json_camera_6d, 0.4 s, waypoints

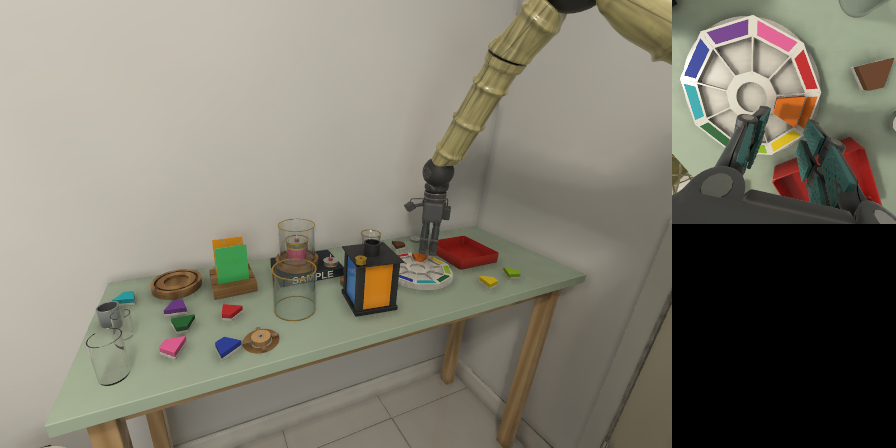R 288 67 999, -2 94 35, 33 -32 89, 46. Base. Camera 474, 2 -94 -35
{"arm": {"position": [0.288, 0.067, 0.999], "rotation": [-0.944, -0.131, 0.303, 0.330, -0.324, 0.887], "gripper": 0.046}, "base": [0.000, 0.000, 0.000]}

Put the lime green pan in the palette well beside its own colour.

{"arm": {"position": [0.370, 0.049, 0.970], "rotation": [-0.705, -0.151, 0.693, 0.707, -0.228, 0.670], "gripper": 0.056}, "base": [0.000, 0.000, 0.000]}
